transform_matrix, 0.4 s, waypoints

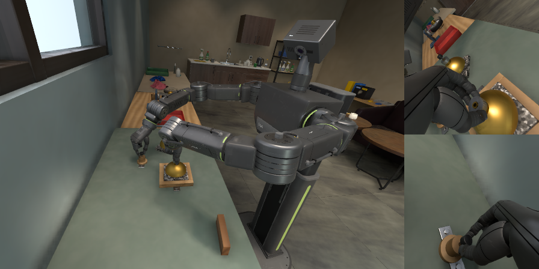R 650 -131 49, 0 1 -100, 87 50 0, 4, tips 13 27 104, 13 50 105, 5 38 53, -9 36 47, -18 35 43. L 521 -14 83, 0 0 -100, 21 98 0, 17, tips 17 -25 104, 21 -55 105, 5 -54 104, -8 -34 51, -18 -33 45. Base. Camera 645 559 512, -32 -83 -46, -95 30 11
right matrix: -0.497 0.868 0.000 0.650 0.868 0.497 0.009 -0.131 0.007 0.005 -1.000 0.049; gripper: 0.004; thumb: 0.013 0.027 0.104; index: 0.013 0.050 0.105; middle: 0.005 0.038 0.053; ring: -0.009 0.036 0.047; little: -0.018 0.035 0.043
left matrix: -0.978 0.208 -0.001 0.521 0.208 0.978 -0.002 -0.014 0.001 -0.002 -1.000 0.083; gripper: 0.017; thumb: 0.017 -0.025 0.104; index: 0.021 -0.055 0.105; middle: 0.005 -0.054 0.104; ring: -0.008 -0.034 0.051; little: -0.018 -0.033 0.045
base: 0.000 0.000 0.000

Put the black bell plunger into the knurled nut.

right matrix: -0.497 0.868 0.001 0.649 0.868 0.497 0.009 -0.132 0.007 0.005 -1.000 0.049; gripper: 0.000; thumb: 0.014 0.041 0.100; index: 0.016 0.035 0.100
left matrix: -0.813 0.582 -0.002 0.518 0.582 0.813 -0.002 -0.015 0.000 -0.003 -1.000 0.083; gripper: 0.002; thumb: 0.014 -0.056 0.089; index: 0.018 -0.039 0.099; middle: 0.005 -0.040 0.097; ring: -0.008 -0.035 0.048; little: -0.018 -0.034 0.043
